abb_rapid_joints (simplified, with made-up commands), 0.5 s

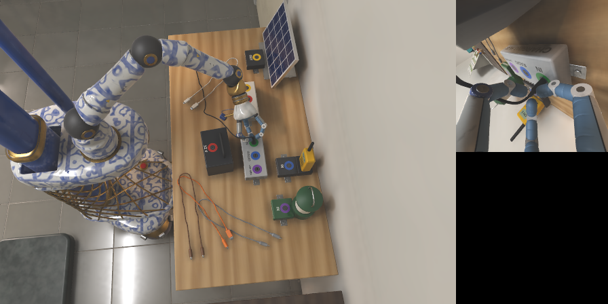R joints -28 54 -19 83 -49 56 5, 643 -46 865, 24 -77 -59, 78 52 -36, 16, tips 0 -16 132, 14 8 132, -15 8 132. Torso joints 476. Base. Camera 519 -564 2034, 2 38 -93, 100 -10 -2
MoveAbsJ [-28.2,53.5,-19.2,82.9,-48.9,55.9,5.4], v10, fine, tool0;
g_MoveTo 16.4;
Set_thumb [0.0,-16.4,132.1];
Set_index [13.5,8.1,132.2];
Set_middle [-14.6,7.8,132.3];
Set_torso [475.9];
Set_base [0.0,0.0,0.0];

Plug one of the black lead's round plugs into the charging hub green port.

MoveAbsJ [-29.3,52.2,-19.0,83.1,-48.4,57.6,5.1], v20, fine, tool0;
g_MoveTo 20.1;
Set_thumb [0.0,-18.6,133.0];
Set_index [16.9,9.8,133.8];
Set_middle [-15.3,8.9,132.5];
